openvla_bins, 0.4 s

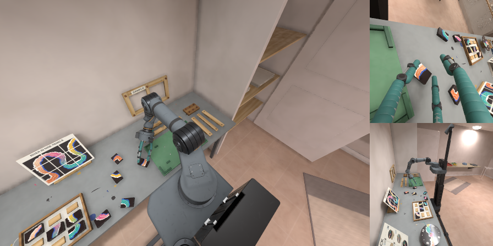R -301 251 908, -21 98 6, -19 2 -98, 67. Base. Head -41 52. Camera 956, 0 -62 -78

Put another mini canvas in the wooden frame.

123 144 146 128 129 129 204 128 128 128 128 128
